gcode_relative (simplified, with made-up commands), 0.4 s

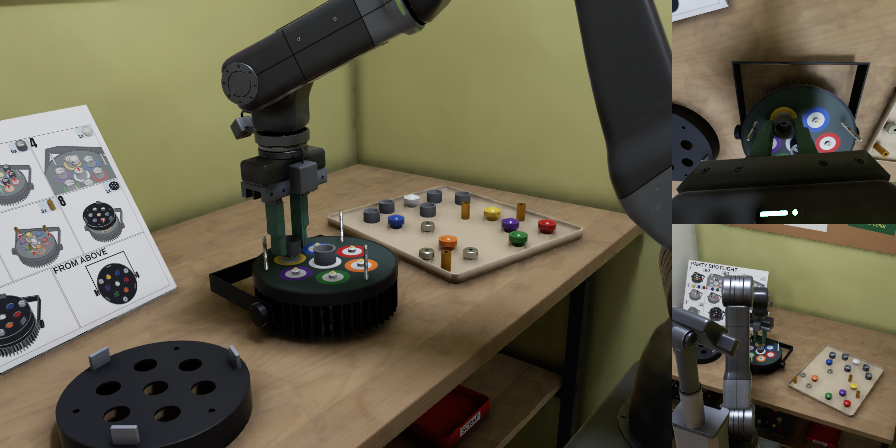R 552 122 96, 0 0 -100, 0 -100 0, 28. Base. Camera -49 677 414, 64 -69 -34, -74 -67 -4

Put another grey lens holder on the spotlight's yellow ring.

G91 G1 X0.3 Y0.2 Z-9.3 A0.0 B0.0 C0.0 S0.3
